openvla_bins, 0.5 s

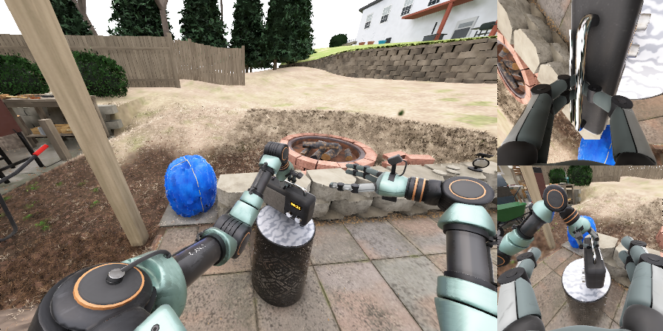R 302 35 526, -69 -14 71, 71 -34 62, 121, tips 0 -70 145, 12 68 147, -12 68 147. L 191 85 769, 39 57 72, -61 75 -27, 0, tips 0 6 143, 12 -4 145, -12 -4 145. Head 40 28. Camera 1107, 0 -88 -47

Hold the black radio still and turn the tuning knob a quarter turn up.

128 128 128 128 128 128 246 128 128 128 128 128 128 128 128 128 128 127 127 128 128 128 0 128 128 128 128 128 128 128 128 128 128 128
